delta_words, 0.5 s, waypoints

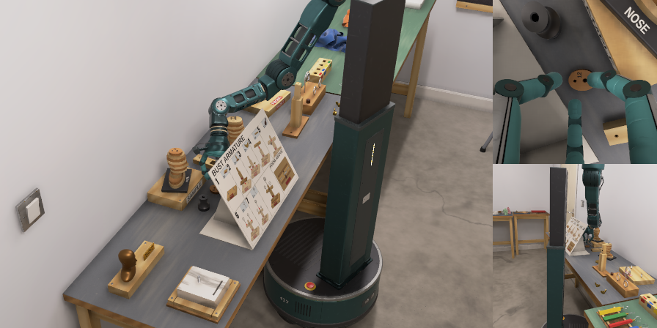R -104 1346 1784, -10 97 -22, -13 20 97, 36, tips 0 -27 152, 23 13 152, -23 13 153. Base. Camera 1409, 0 58 81, 100 0 0

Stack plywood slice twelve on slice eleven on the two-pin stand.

R right 1 down 22 tipaway 0 close 10t500504500i497498500m502499500 B500500500
